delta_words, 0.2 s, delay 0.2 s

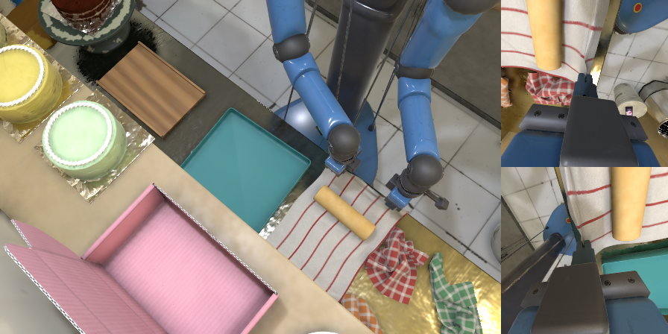R 201 1169 400, 13 99 3, -68 11 -73, 2. L 331 1170 292, -9 99 -9, 68 13 72, 2. Base. Camera 2078, -5 94 33, 100 5 0

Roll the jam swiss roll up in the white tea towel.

R left 23 up 21 near 24 tipnear 1 tipleft 1 open 2 L left 22 up 21 near 24 tipaway 0 open 3 B500500500
